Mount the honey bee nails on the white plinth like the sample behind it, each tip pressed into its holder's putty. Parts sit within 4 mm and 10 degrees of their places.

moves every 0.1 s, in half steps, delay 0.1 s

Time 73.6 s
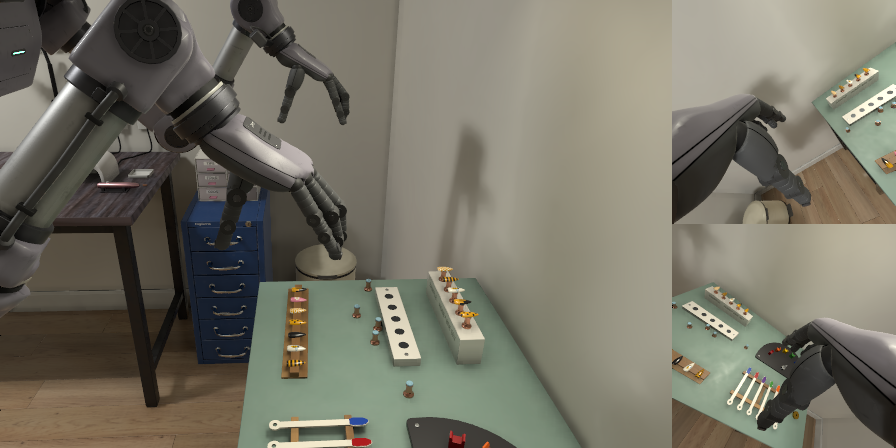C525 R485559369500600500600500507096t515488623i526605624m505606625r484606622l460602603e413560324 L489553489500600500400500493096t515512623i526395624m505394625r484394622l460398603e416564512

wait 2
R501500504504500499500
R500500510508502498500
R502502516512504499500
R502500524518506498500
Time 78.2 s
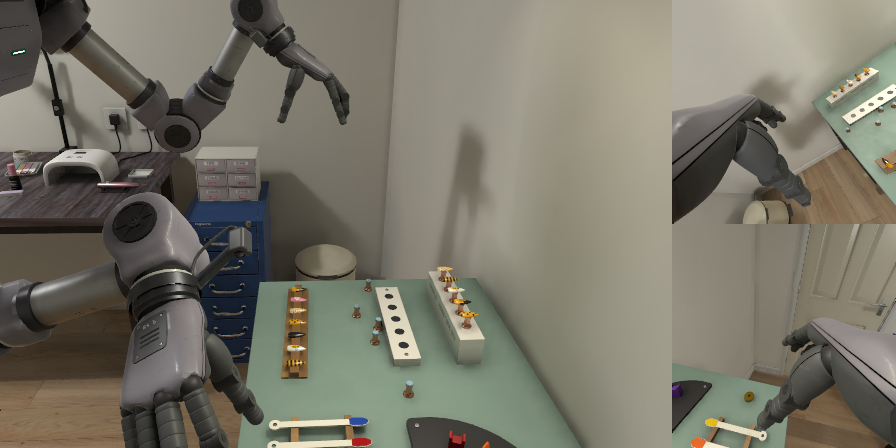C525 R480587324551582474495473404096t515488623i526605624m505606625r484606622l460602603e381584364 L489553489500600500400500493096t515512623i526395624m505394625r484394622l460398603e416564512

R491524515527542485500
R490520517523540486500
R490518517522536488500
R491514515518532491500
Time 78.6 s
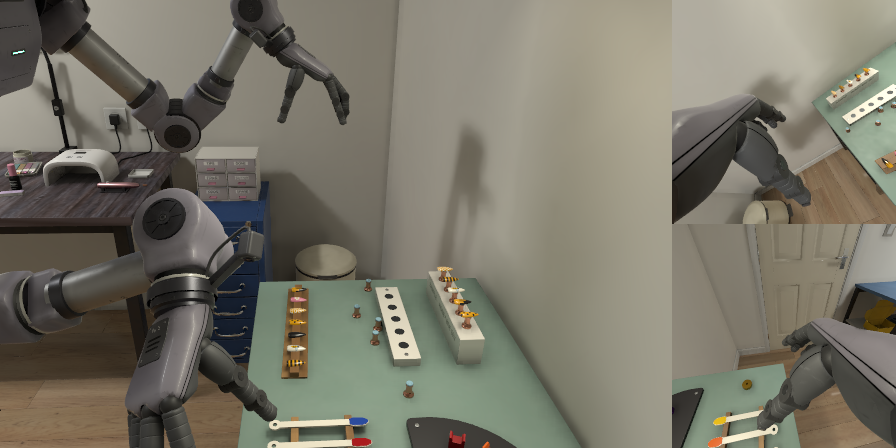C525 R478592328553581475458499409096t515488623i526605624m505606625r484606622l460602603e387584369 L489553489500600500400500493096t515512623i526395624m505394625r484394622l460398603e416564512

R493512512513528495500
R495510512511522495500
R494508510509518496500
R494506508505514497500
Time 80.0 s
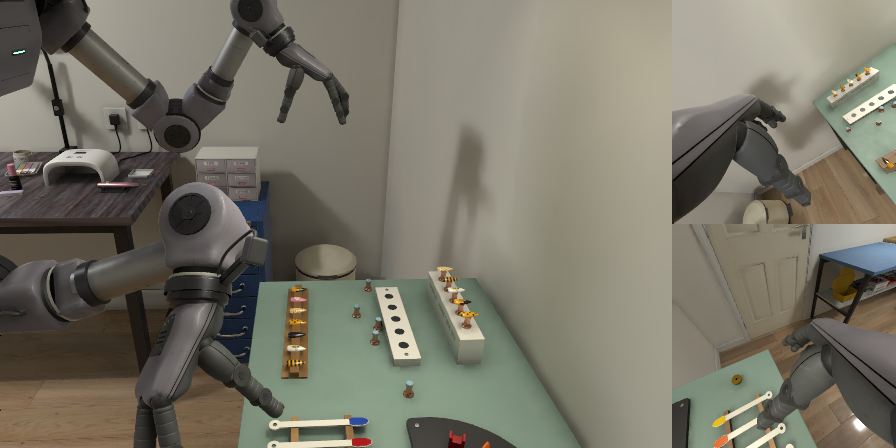C525 R476595333551581472437513423096t515488623i526605624m505606625r484606622l460602603e393583375 L488553491500600500400500492096t515512623i526395624m505394625r484394622l460398603e415564514

B503543540
B504552549
B504559554
B504562557
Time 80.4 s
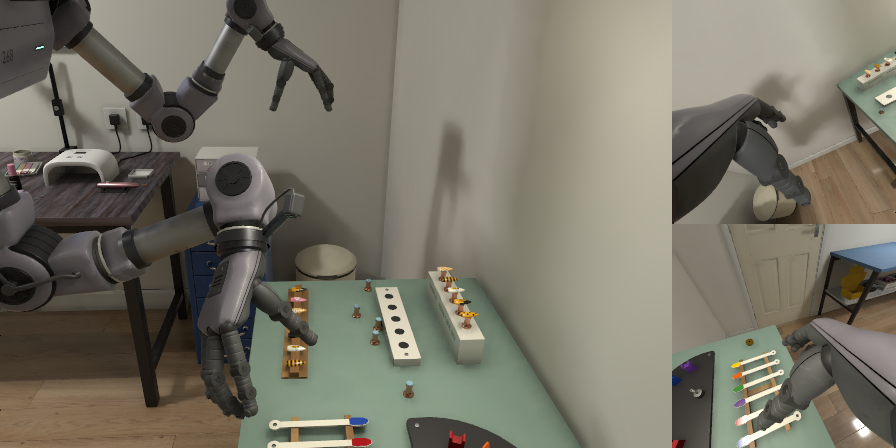C525 R486595365554581478447513416096t515488623i526605624m505606625r484606622l460602603e399583397 L480553523500600500402500480096t515512623i526395624m505394625r484394622l460398603e404564537

B503563559
B503561557
B503559554
B504551547
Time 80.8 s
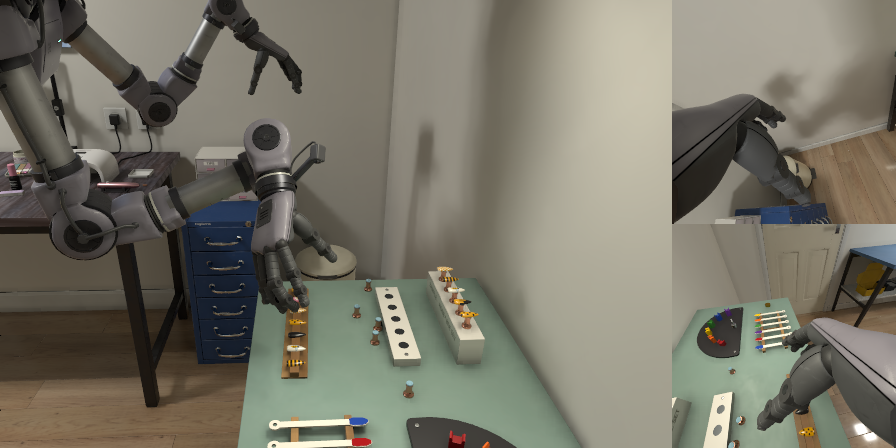C525 R493595410557581487460513409096t515488623i526605624m505606625r484606622l460602603e402583432 L462553565500600499406500465096t515512623i526395624m505394625r484394622l460398603e382564571

R500498496500500498500 B503542540
B502531530
B502520519
B501509509
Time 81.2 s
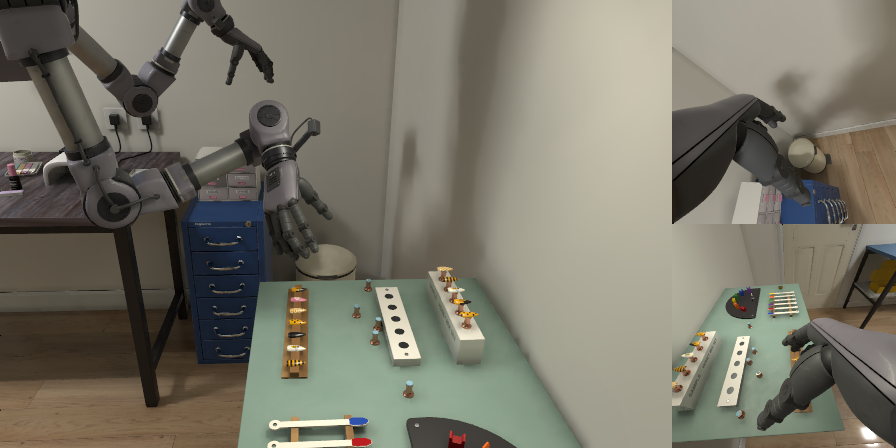C525 R493596453558581495474513404096t515488623i526605624m505606625r484606622l460602603e400583456 L439553601500600500412500452096t515512623i526395624m505394625r484394622l460398603e364564592

hold
hold
R500500498
hold
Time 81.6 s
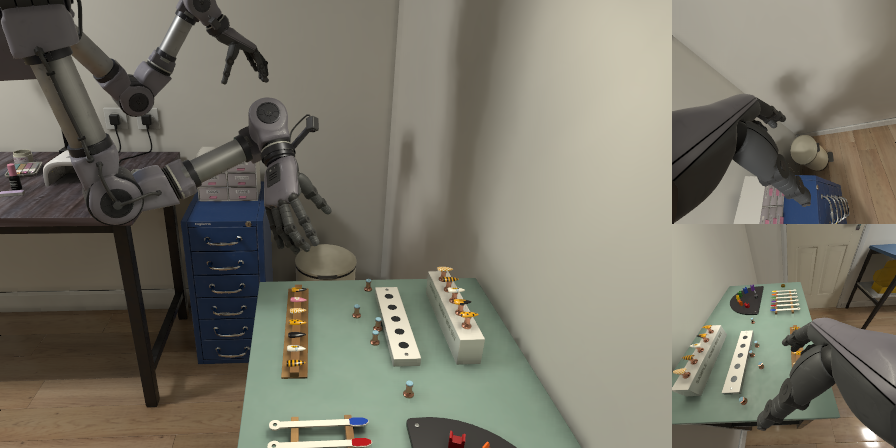C525 R493595456559581496476513404096t515488623i526605624m505606625r484606622l460602603e400583459 L437553604500600499413500451096t515512623i526395624m505394625r484394622l460398603e361564594

hold
hold
Rm500499500
Rm500488501r501494501l500499501
Rm500457488r503467498l504482506
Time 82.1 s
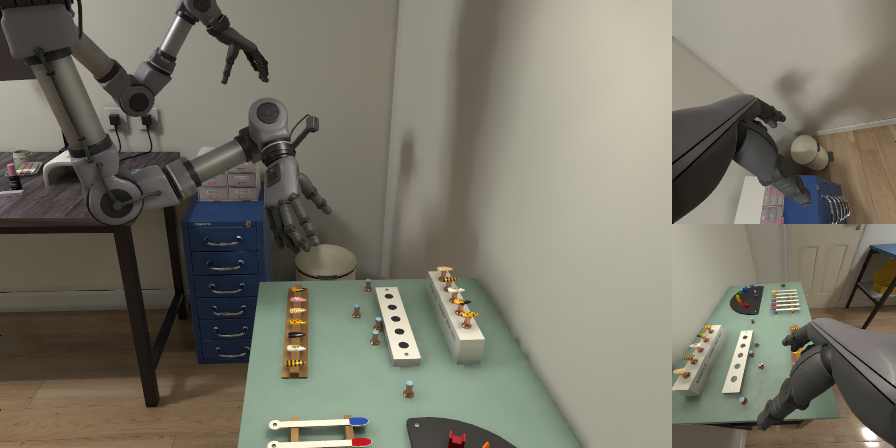C525 R493595457559581497476513404096t515488623i526605624m505606625r484606622l460602603e400583459 L437553604500600500413500451096t515512623i526395624m505394625r484394622l460398603e361564594

Ri500499500m500443464r505439474l510452499
Rm500459455r504447453l512440473
Rm500483467r501474452l507461454
Rm500496487r500495472l502487461
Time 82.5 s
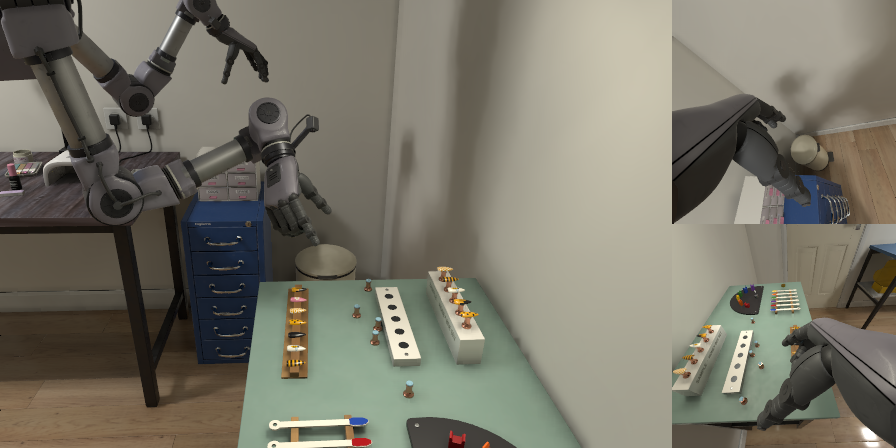C525 R493595457559581497476513404073t515488623i526604625m505548591r489545595l471551600e400583459 L437553604500600500413500451096t515512623i526395624m505394625r484394622l460398603e361564594

Rm500498493r500499490
Rr500499496l500500494
R504504501t500503501i499493501r500500498
R510510500t500506501i499489501
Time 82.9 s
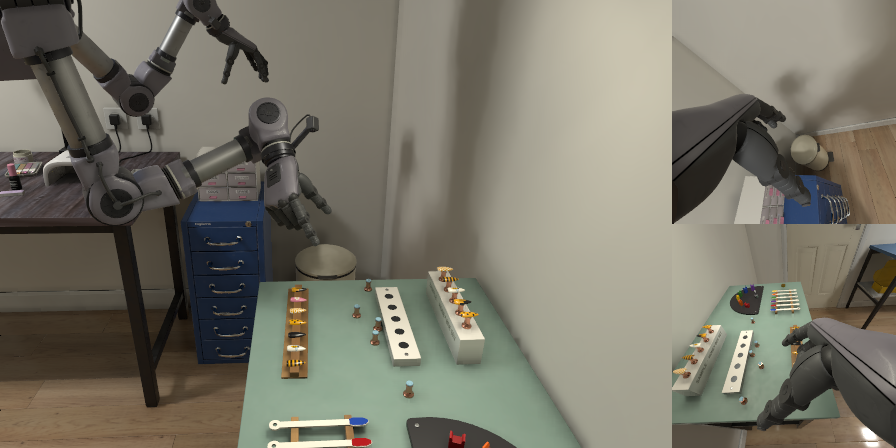C525 R493595457559581497476513404071t515488623i526604624m505543575r489540567l473538561e400583459 L437553604500600500413500451096t515512623i526395624m505394625r484394622l460398603e361564594

R516514501500498500500t500509501i499488501
R516516501500496500500t500510500i499490500
R514518501500496500500t500510500i499490500
R514518501500496500500t500510500i499490500
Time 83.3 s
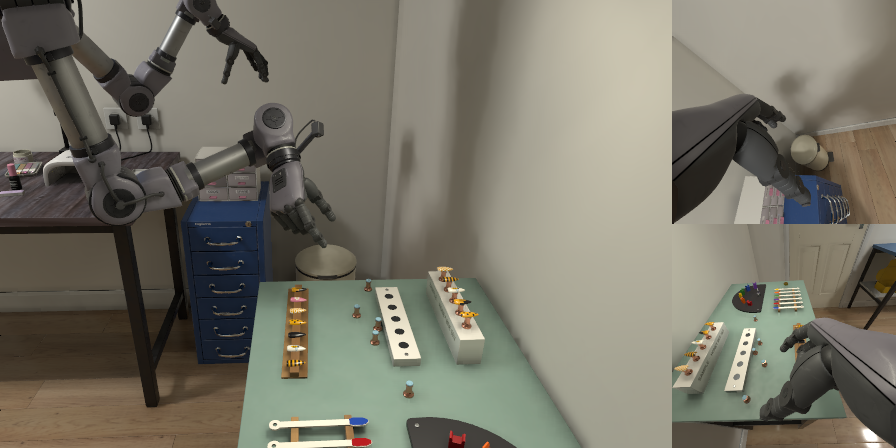C525 R496598457558581497477513404054t515498624i524590626m505543574r489540566l473538560e401583458 L437553604500600500413500451096t515512623i526395624m505394625r484394622l460398603e361564594

R514520501500496500500t500511500i499490500
R514520501500496500500t500511500i499489500
R512520500t500511500i499489500
R512518500500496502500t500510500i499489500
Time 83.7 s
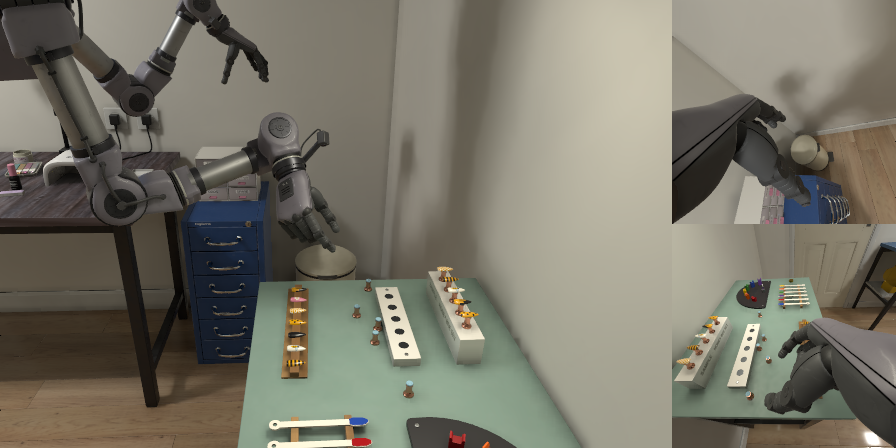C525 R499603457558581499480513403034t515511624i523577626m505543574r489540566l473538560e402583457 L437553604500600500413500451096t515512623i526395624m505394625r484394622l460398603e361564594

R514518501t500508500i500495500
R512518500500496500500t500508500i500495500
R512520500502496500500t500502500i500498500
R510520500502496500500t500507498i499488497m500500499r500500499l500500499
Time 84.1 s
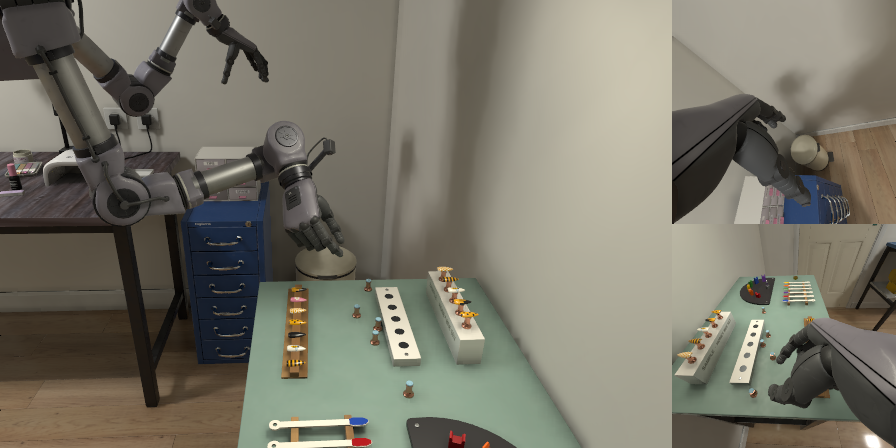C525 R502607457558581500482513402018t515522624i522567626m505543574r489540566l473538560e404583456 L437553604500600500413500451096t515512623i526395624m505394625r484394622l460398603e361564594

R512518500500496500500t499500500i500499500m500501500r500499500l500499500
R512520500t499503500m500501500r500500501l500500501
R514520501500496500500t500502501m500500501r500500501
R512518500t501509498i499492497m500499499r500501499l500501499
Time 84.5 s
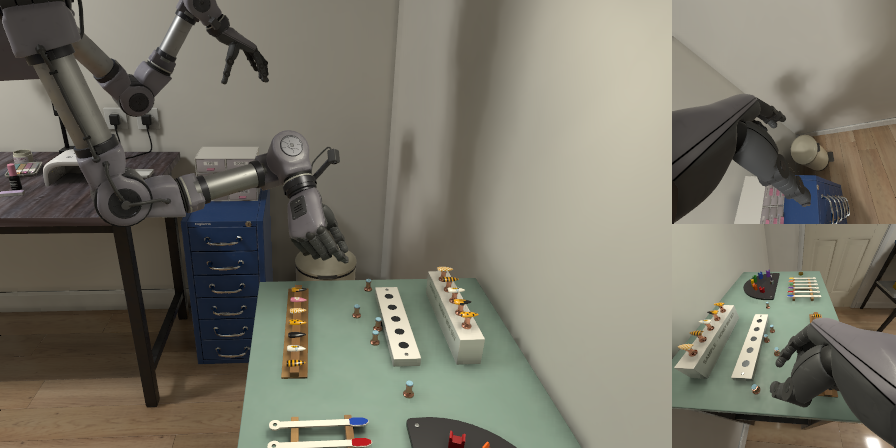C525 R504611457557582502485513402012t515525624i522562625m505544574r489540566l473537559e405582455 L437553604500600500413500451096t515512623i526395624m505394625r484394622l460398603e361564594

R512518500500496500500t500502500i500501500m500499500r500500499l500500499
R512520502500496502500i500503501
R514520503500496502500
R514518501500496500500r500500501
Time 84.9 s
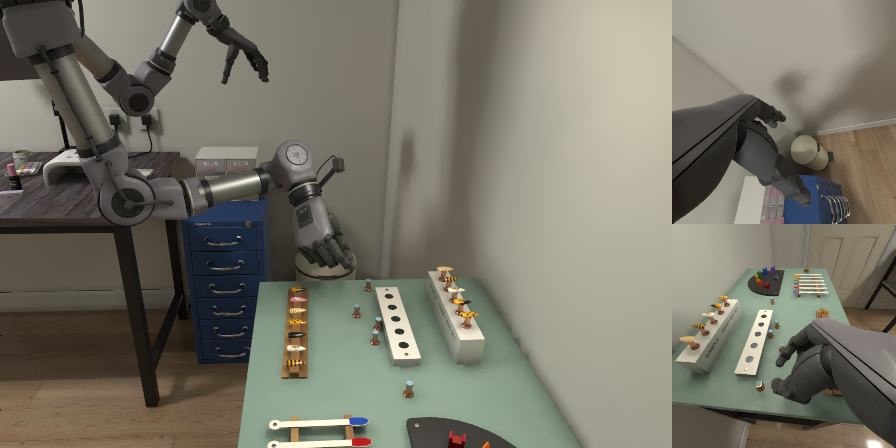C525 R507615458557582503487513402007t515530624i522562625m505543574r489540566l473538559e407582455 L437553604500600500413500451096t515512623i526395624m505394625r484394622l460398603e361564594

R512518500
R510518500500498500500
R510514500
R508508500
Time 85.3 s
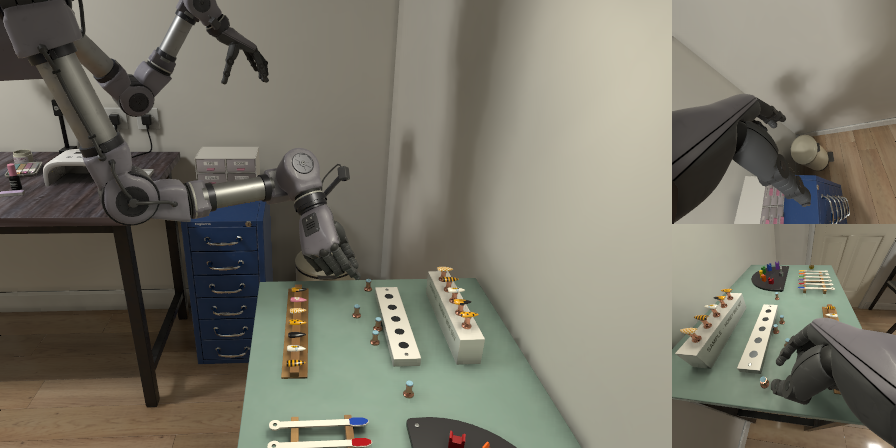C525 R510620458557582505490513401010t515529624i522565626m505543574r489540566l473537559e409582455 L437553604500600500413500451096t515512623i526395624m505394625r484394622l460398603e361564594

R506504501
hold
hold
hold
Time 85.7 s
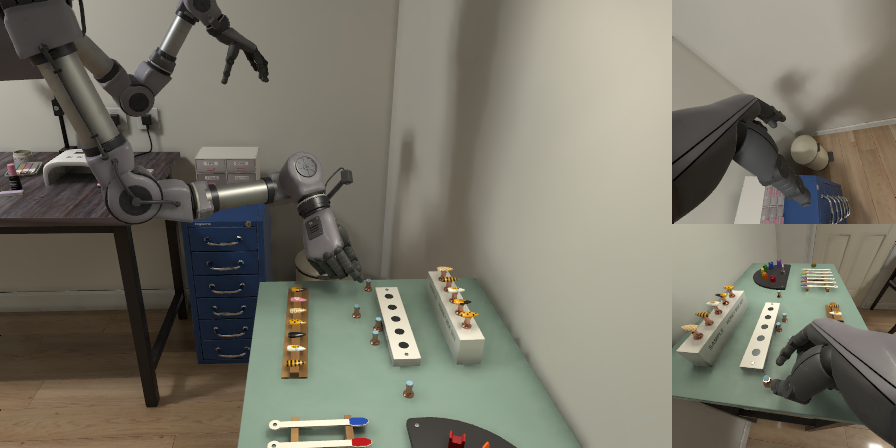C525 R511621458557582505490513401010t515529624i522565626m505543574r489540566l473537559e410581456 L437553604500600500413500451096t515512623i526395624m505394625r484394622l460398603e361564594

R508512502
R516522503
R520526504
R518524504
R512518502
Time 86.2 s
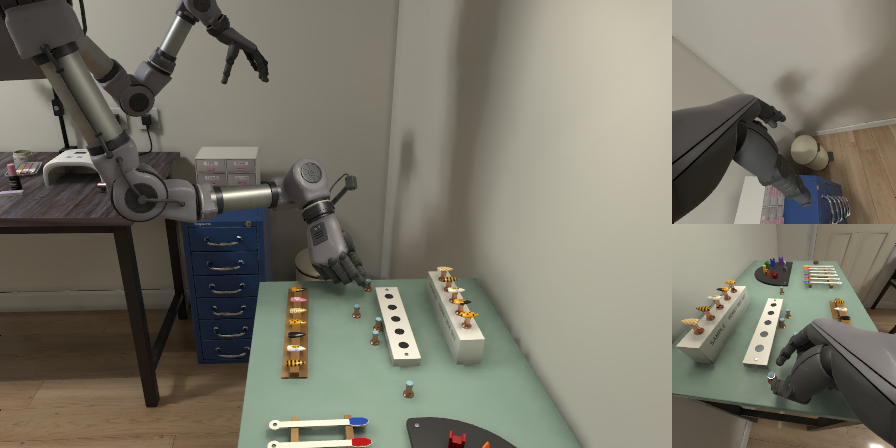C525 R514624459557582505490513401010t515529624i522565626m505543574r489540566l473537559e412580457 L437553604500600500413500451096t515512623i526395624m505394625r484394622l460398603e361564594

R508512502
hold
hold
hold
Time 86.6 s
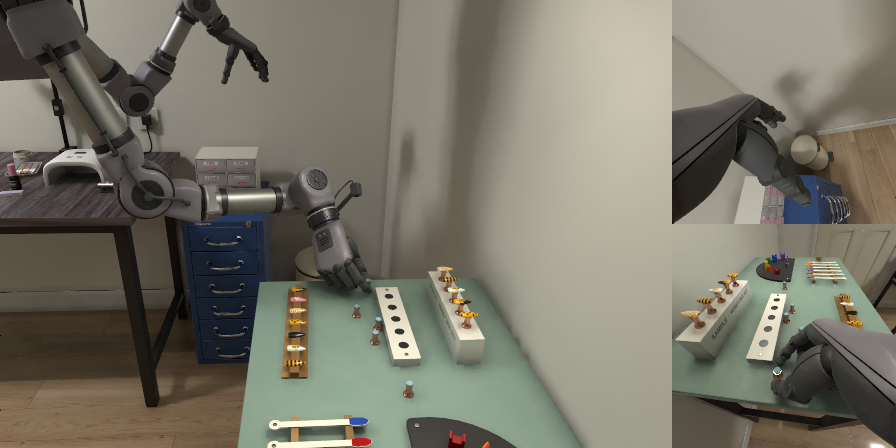C525 R516628459557582505490513401010t515529624i522565626m505543574r489540566l473537559e415580458 L437553604500600500413500451096t515512623i526395624m505394625r484394622l460398603e361564594

hold
Rt500503500i499495499
Rt500504500i499494499
Rt500504500i499495500
Rt500504500i500496500
Rt500504500i500496500
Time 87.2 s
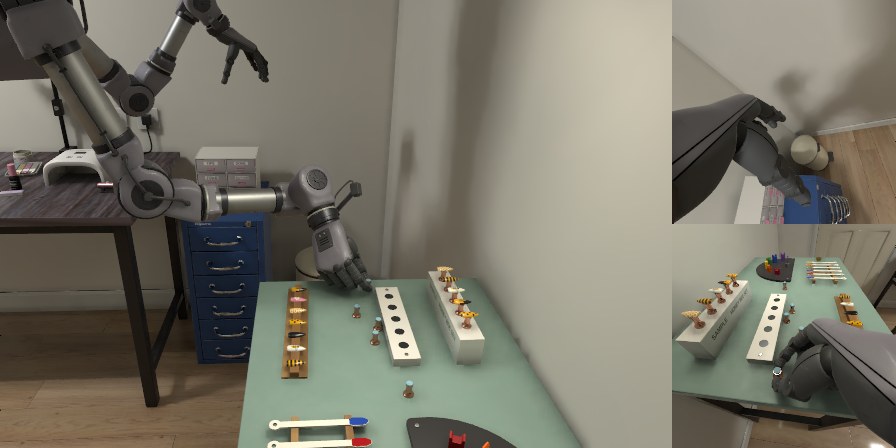C525 R516628459557582505490513401005t515532624i522560625m505543574r489540566l473537559e414580458 L437553604500600500413500451096t515512623i526395624m505394625r484394622l460398603e361564594

Rt500504500i499495500
Rt500504500
Rt501502499i500498499r500500499
Rt501505498i500495497m500500497r500500497l500500498
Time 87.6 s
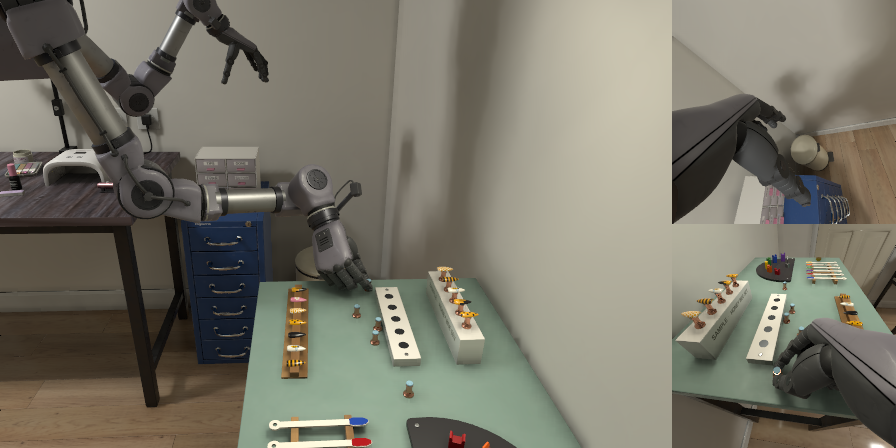C525 R516628459557582505490513401000t515535625i521556626m505543574r489540566l473537559e414580458 L437553604500600500413500451096t515512623i526395624m505394625r484394622l460398603e361564594

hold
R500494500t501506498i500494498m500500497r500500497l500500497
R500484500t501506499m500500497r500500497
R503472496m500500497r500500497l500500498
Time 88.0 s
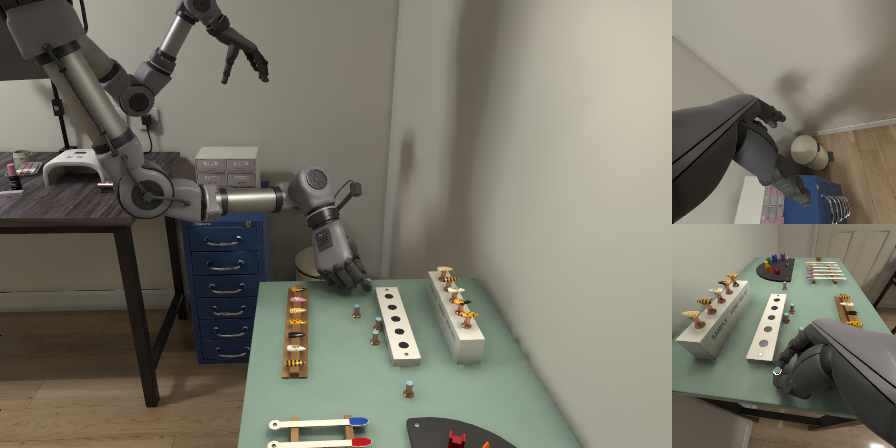C525 R516628459557582505490513401000t515536624i521555625m505543571r489540564l473537557e414580458 L437553604500600500413500451096t515512623i526395624m505394625r484394622l460398603e361564594

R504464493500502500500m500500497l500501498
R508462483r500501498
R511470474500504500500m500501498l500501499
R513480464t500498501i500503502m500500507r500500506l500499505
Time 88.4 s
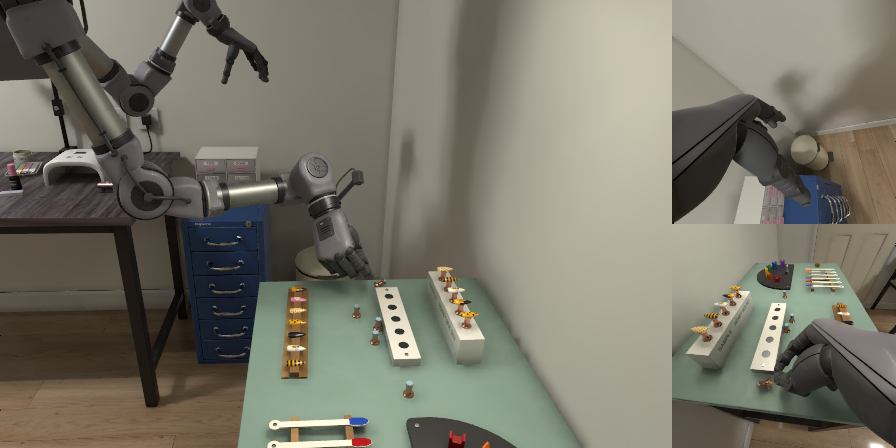C525 R517620457557582505489513401000t515540623i521551624m505543568r489540560l473538554e415580456 L437553605500600500413500451096t515512623i526395624m505394625r484394622l460398603e361564594

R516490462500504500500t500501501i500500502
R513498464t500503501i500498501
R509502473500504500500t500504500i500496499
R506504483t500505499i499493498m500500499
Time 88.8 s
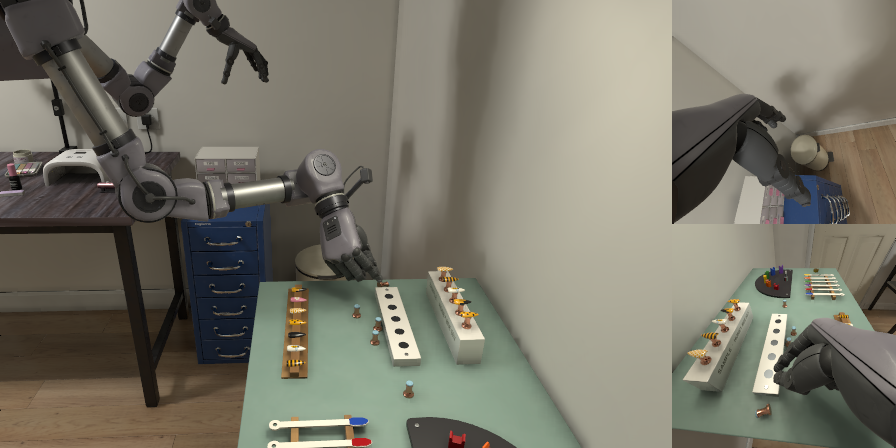C525 R520618450557582503486513402000t515540625i521553626m505543574r489540566l473537559e418579451 L437553604500600500413500451096t515512623i526395624m505394625r484394622l460398603e361564594

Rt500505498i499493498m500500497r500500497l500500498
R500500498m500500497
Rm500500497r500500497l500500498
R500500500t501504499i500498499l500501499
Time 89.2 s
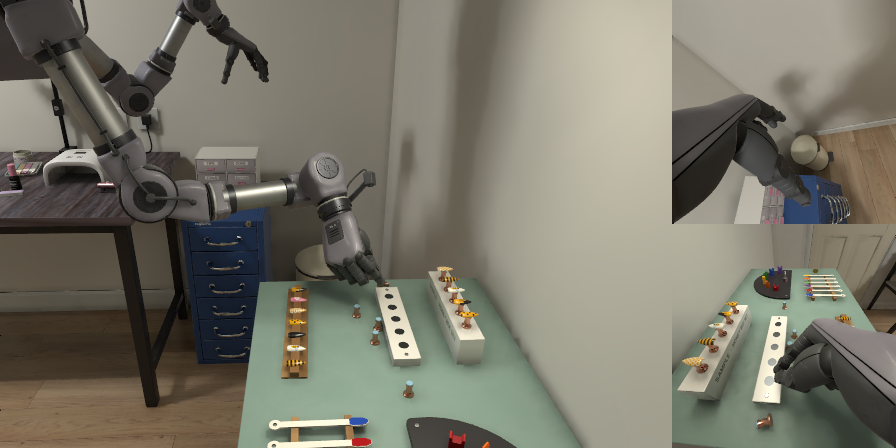C525 R521618447557582502485513402000t514541625i521549625m505543572r489540564l473537558e419578449 L437553604500600500413500451096t515512623i526395624m505394625r484394622l460398603e361564594

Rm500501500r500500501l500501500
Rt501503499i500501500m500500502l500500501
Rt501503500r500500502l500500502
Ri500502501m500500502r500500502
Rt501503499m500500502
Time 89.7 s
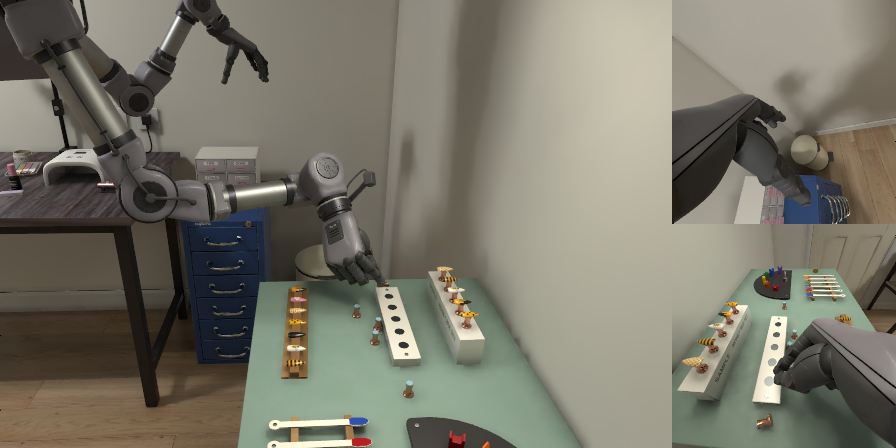C525 R521618447557582502485513402000t514539625i521549625m505543572r489540564l473538558e419578449 L437553604500600500413500451096t515512623i526395624m505394625r484394622l460398603e361564594

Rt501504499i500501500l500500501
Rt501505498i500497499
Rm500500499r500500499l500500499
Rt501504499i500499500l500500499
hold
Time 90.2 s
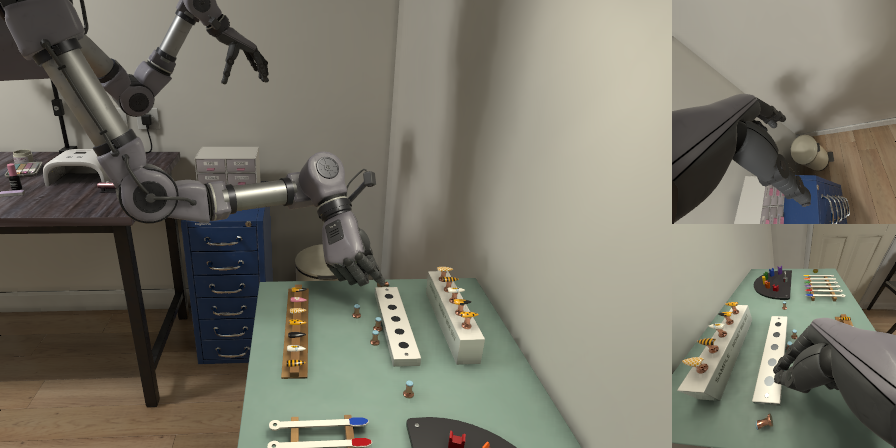C525 R521618447557582502485513402000t514541625i521550625m505543574r489540565l473538559e419578449 L437553604500600500413500451096t515512623i526395624m505394625r484394622l460398603e361564594

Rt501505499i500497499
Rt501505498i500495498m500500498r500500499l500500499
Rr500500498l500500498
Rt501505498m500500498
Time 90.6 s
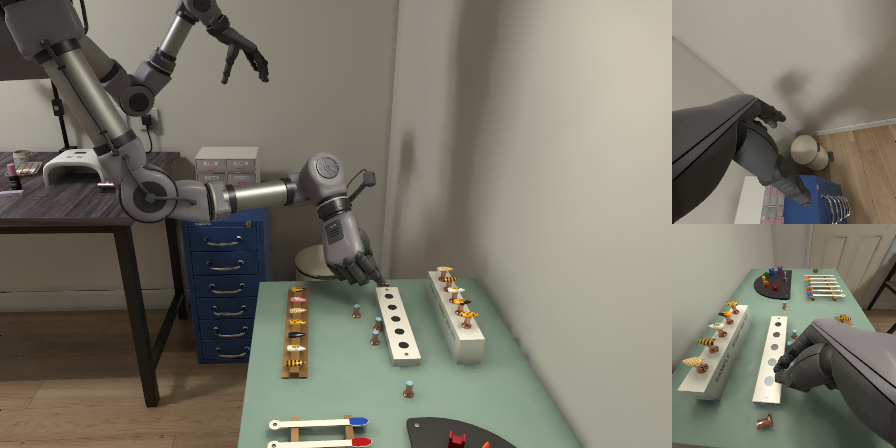C525 R521618447557582502485513402000t514542624i521551626m505543572r489540564l473538558e419578449 L437553604500600500413500451096t515512623i526395624m505394625r484394622l460398603e361564594

Rm500500498r500500498
Rt501500500i500503501
Rt500484503i502520504m500500501r500501500
Rt500465503i504541502m500500503r500500502l500500501
Rt501458501i504541499m500500504r500499504l500500502
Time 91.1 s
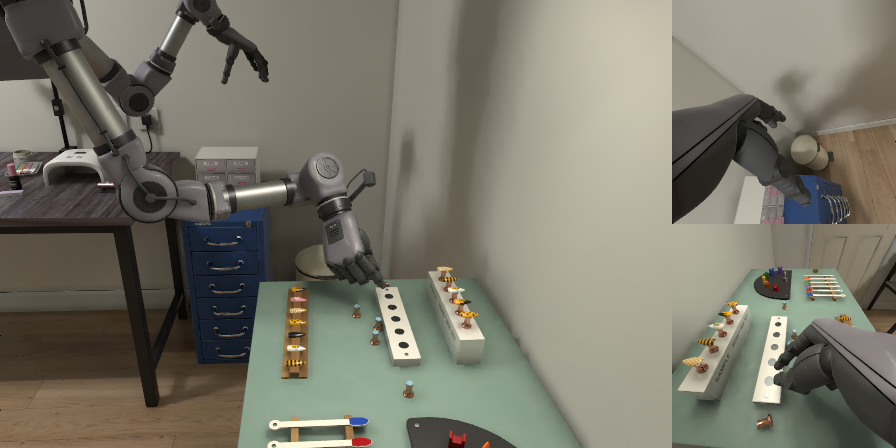C525 R521618447557582502485513402006t514533626i522564629m505543570r489541562l473538556e419578449 L437553604500600500413500451096t515512623i526395624m505394625r484394622l460398603e361564594

Rt501464497i503532495m500500503l500500503
Rt501477495r500500502
hold
Rt500495499
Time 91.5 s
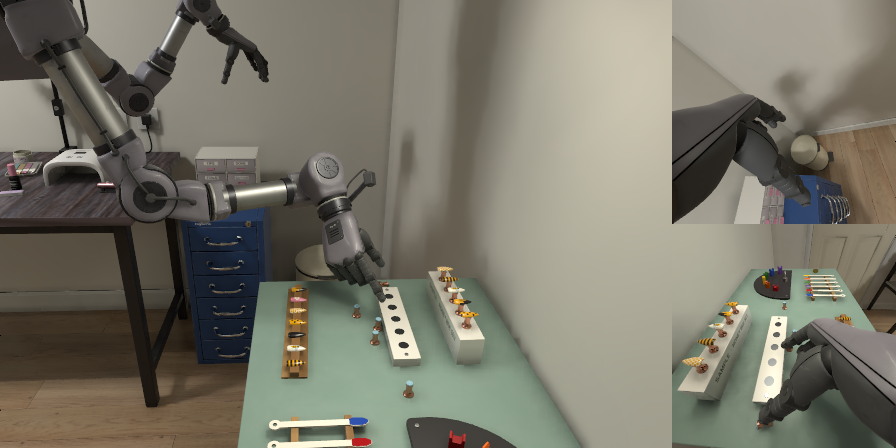C525 R521618447557582502485513402064t515492624i525600626m505543574r489540566l473538559e419578449 L437553604500600500413500451096t515512623i526395624m505394625r484394622l460398603e361564594

hold
Rt500508502i500499500
R500496502t500512502i499496500
R502492502t500514501i499493500
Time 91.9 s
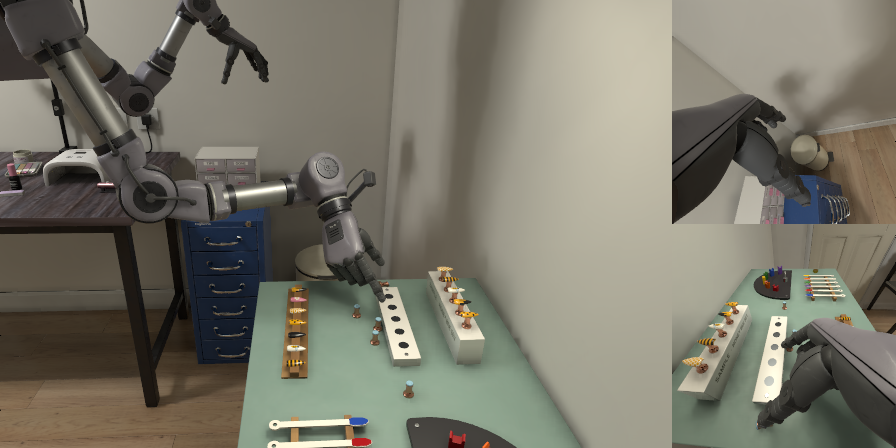C525 R521618447557582502485513402067t515489623i525601626m505543574r489540566l473538559e419578449 L437553604500600500413500451096t515512623i526395624m505394625r484394622l460398603e361564594

R503490505t500512496i499494499
R503492507500496502500t500510492
R504496509499484506500t500509488i499495496
R505498507498470508500t500509487i499493492
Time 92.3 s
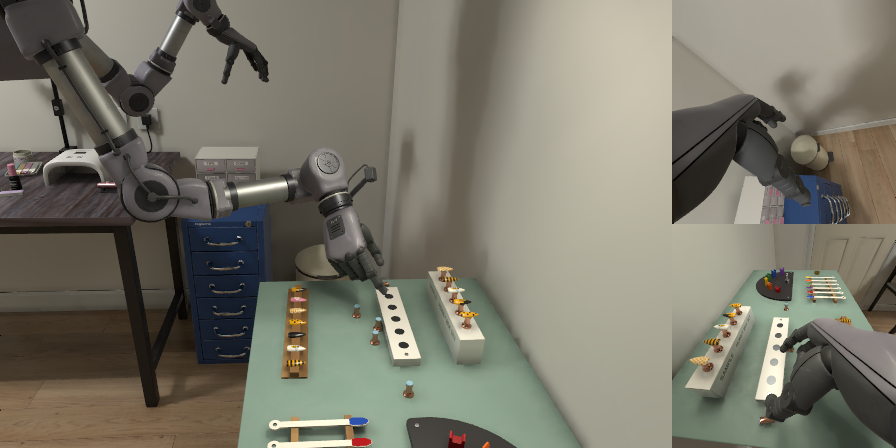C525 R521616449556583504488513402043t515509619i524590626m505543574r489540566l473538559e419578450 L437553604500600500413500451096t515512623i526395624m505394625r484394622l460398603e361564594

R505498507498466510500t500509492i499491489
R505500507496466511500t500509496i499492487
R506500509496464509500t500503499i499491492
R505500507496466509500t500504500i499491496
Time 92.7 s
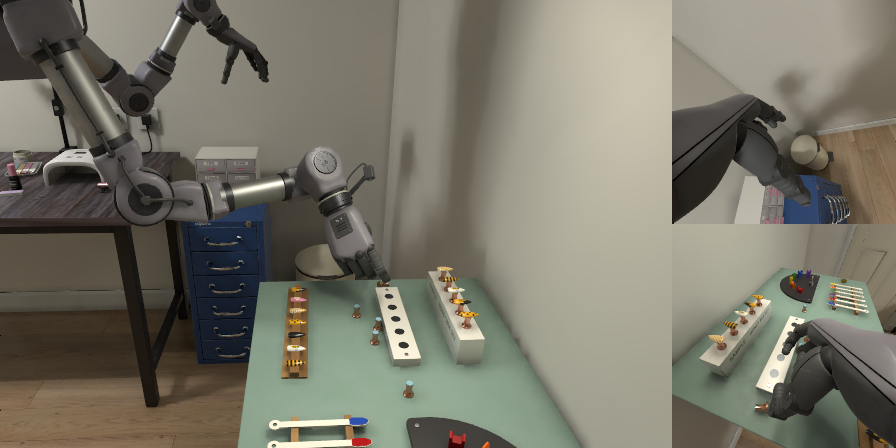C525 R522616451547587515512510401025t515520609i524578612m505543574r489540566l473538559e418579446 L437553604500600500413500451096t515512623i526395624m505394625r484394622l460398603e361564594

R505500507496466509500t500503500i500500501
R509500508494464509500t500501500i500501500
R506502509494466509500i500499499
R504502509492466509500i499494498m500500499r500500499l500500499
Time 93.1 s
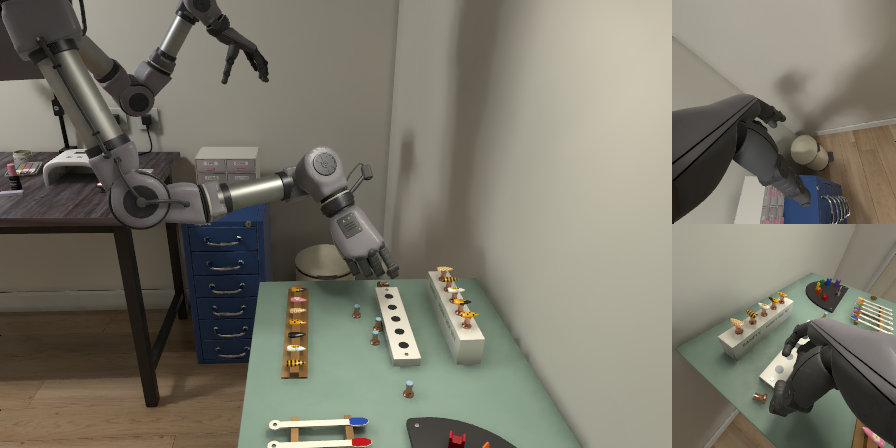C525 R523616453535591522538508408021t515522609i523574610m505543574r489540566l473538559e418578443 L437553604500600500413500451096t515512623i526395624m505394625r484394622l460398603e361564594

R505502507493466507500t500501499m500500497r500500497l500500497
R507502507493466507500t500501500i500499500m500500501r500500501l500499500
R507504507493466507500t500501500i500499500m500500501r500500501
R506504509493466507500t500499500i500501500m500500502r500500502l500500502
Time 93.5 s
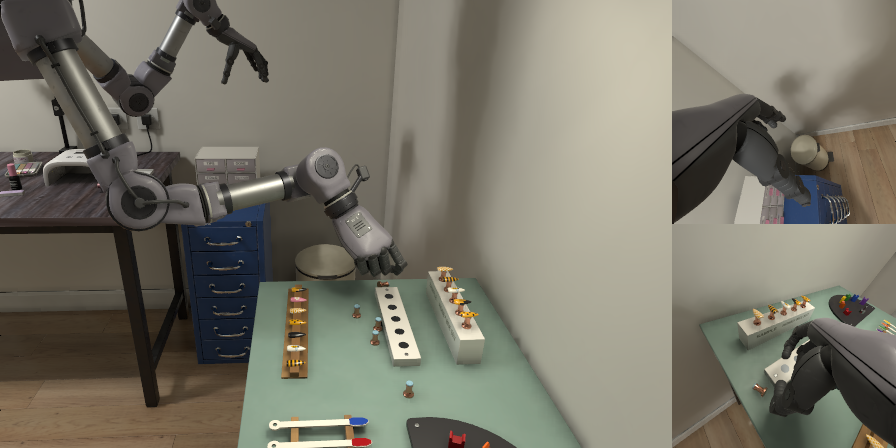C525 R524617455525594524557506418019t515523608i523569609m505543573r489540564l473538558e418578440 L437553604500600500413500451096t515512623i526395624m505394625r484394622l460398603e361564594

R504504509491466504500t500499500
R505504507491466504500t500500501
R505506507491466504500t500501500
R507504507489466502500
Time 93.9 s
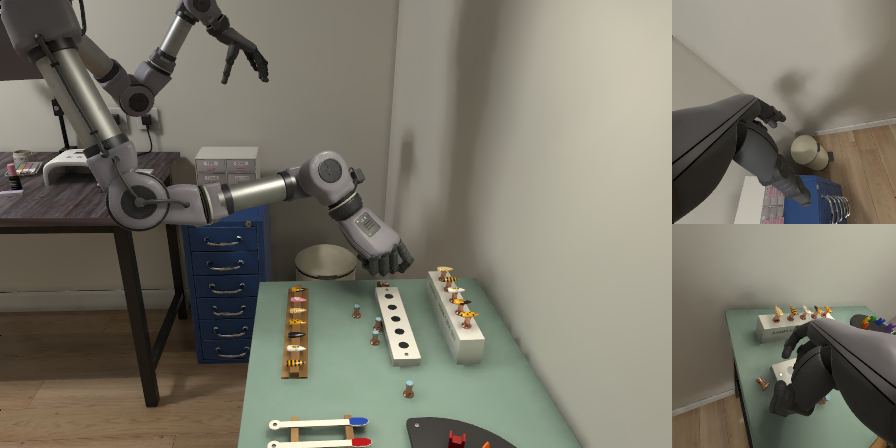C525 R525618457513596523579504438019t515522609i523570609m505543574r489540566l473538560e419577438 L437553604500600500413500451096t515512623i526395624m505394625r484394622l460398603e361564594

R506506509489466502500
R505506507489466502500
R505506505489466502500
R503508505490466500500
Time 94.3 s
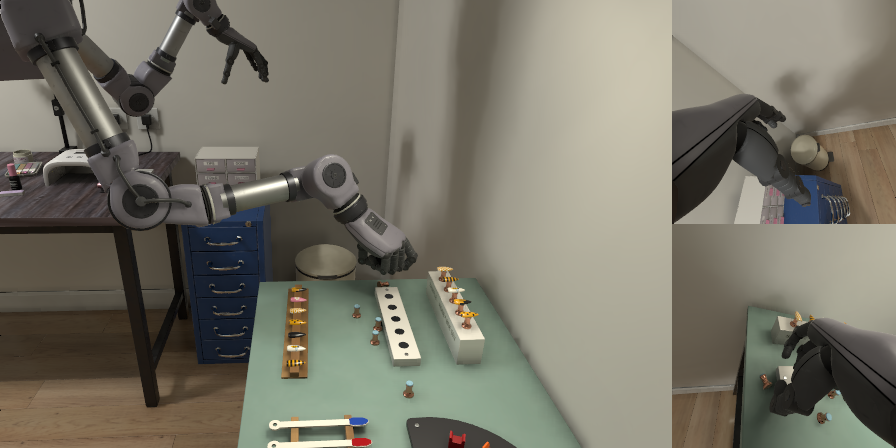C525 R526620458507598517592501461019t515523608i523570609m505543574r489540566l473538560e420577437 L437553604500600500413500451096t515512623i526395624m505394625r484394622l460398603e361564594

R505508507490466500500
R503510507490466500500
R503508507490466498500
R503510505490466498500
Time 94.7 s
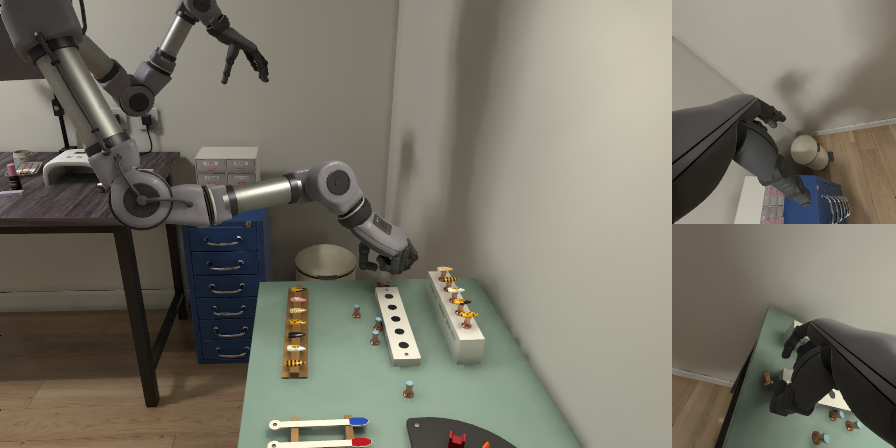C525 R526622459503599510599498487019t515523608i523570609m505543574r489540566l473538560e421576436 L437553604500600500413500451096t515512623i526395624m505394625r484394622l460398603e361564594

R502510502490466498500
R502510502491468496500
R502510502493476496500
R500510502496482497500
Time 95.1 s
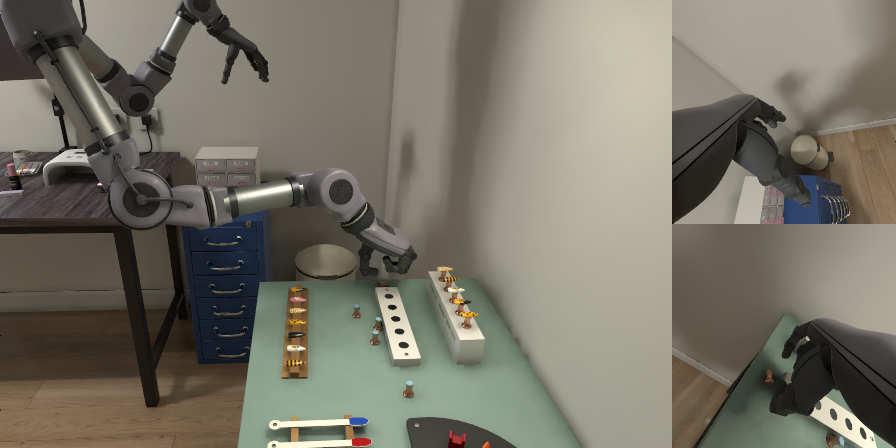C525 R527624460504600503599496512019t515523608i523570609m505543574r489540566l473538560e422575434 L437553604500600500413500451096t515512623i526395624m505394625r484394622l460398603e361564594

R502506502
R500506500500498500500
hold
hold
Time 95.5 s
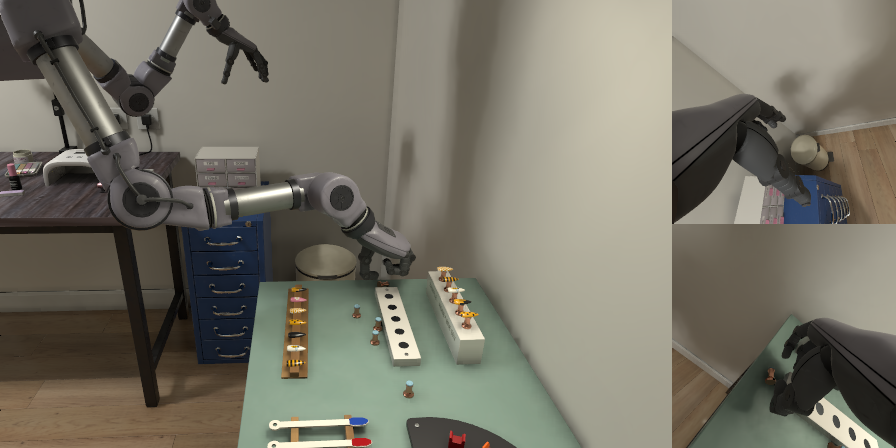C525 R527625460504600502598495517019t515523608i523570609m505543574r489540566l473538560e422575434 L437553604500600500413500451096t515512623i526395624m505394625r484394622l460398603e361564594

hold
R500510502
R499518504
R499520504
R502518502
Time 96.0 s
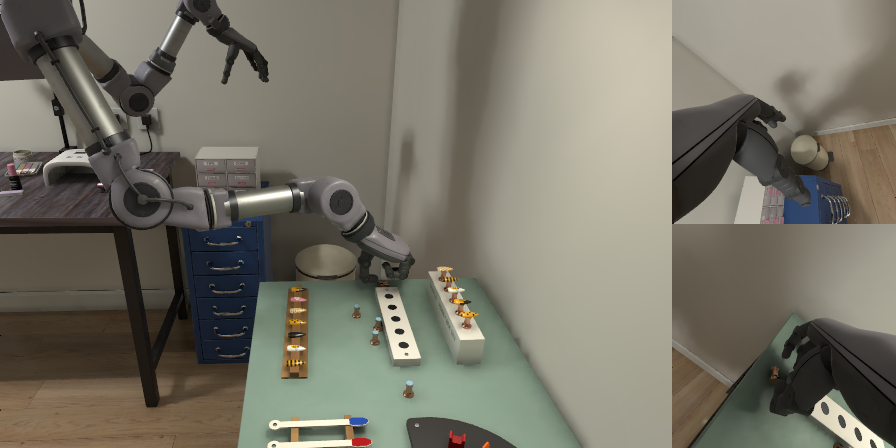C525 R527628461504600503598495517019t515523608i523570609m505543574r489540566l473538560e422576435 L437553604500600500413500451096t515512623i526395624m505394625r484394622l460398603e361564594

R502520500
R500520500
R500514500
R500510500
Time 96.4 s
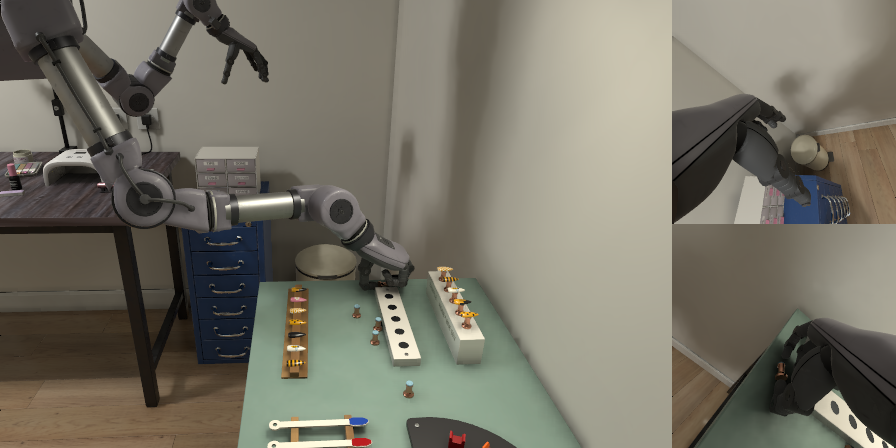C525 R527632461504600503598495517019t515523608i523570609m505543574r489540566l473538560e422576436 L437553604500600500413500451096t515512623i526395624m505394625r484394622l460398603e361564594

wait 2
Rt500501501i500499501
Rt500505501i500496501
Ri499495500
Ri499495500
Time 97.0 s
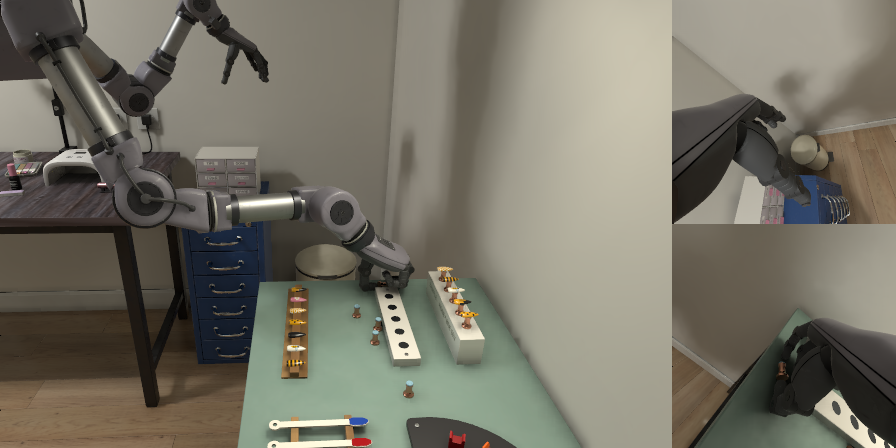C525 R527632461504600503598495517018t515523608i523569610m505543574r489540566l473538560e423576437 L437553604500600500413500451096t515512623i526395624m505394625r484394622l460398603e361564594

Ri499495500
Ri499495500
Ri499495500
Rt500503500i500499499
